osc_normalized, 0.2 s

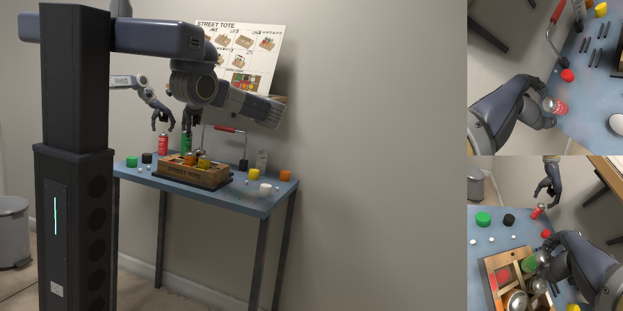R 471 43 172, 0 0 -100, 76 65 0, 37, tips 15 20 124, 25 72 125, 6 72 125, -10 42 56, -22 42 51. L 619 274 134, 0 0 -100, -77 64 0, 60, tips 15 -9 125, 24 -84 125, 6 -84 125, -10 -40 66, -22 -39 59. Base. Camera -727 -706 460, 88 39 -25, 43 -90 11

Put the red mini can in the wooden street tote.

[0.000, 0.000, 0.000, 0.000, 0.000, 0.000, 0.53, 0.000, 0.000, 0.000, 0.000, 0.000, 0.000, 0.000, 0.000, 0.000, 0.000, 0.000, 0.000, 0.000, 0.000, 0.000, 0.004, -0.006, 0.000, 0.000, 0.000, 0.000, -0.24, 0.000, 0.000, 0.000, 0.000, 0.000, 0.000, 0.000, 0.000, 0.000, 0.000, 0.000, 0.000, 0.000, 0.000, 0.000, 0.000, 0.000, 0.000]
